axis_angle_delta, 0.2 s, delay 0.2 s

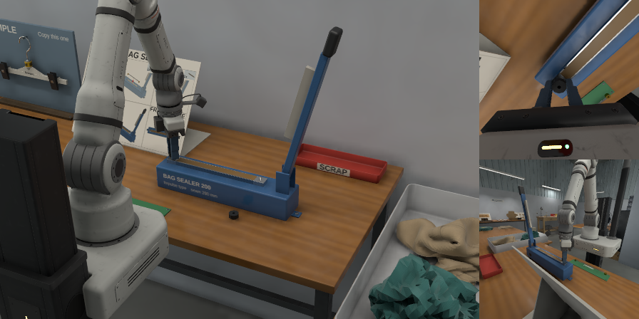R 470 58 901, -1 -1 -100, -70 -72 1, 26. Base. Camera -928 -828 1803, 78 38 -49, 43 -90 -1

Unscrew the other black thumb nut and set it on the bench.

position: 0.0 0.0 0.1; rotation: 0.01 0.02 1.00 39.3; gripper: 1.7
base: 0.0 0.0 0.0
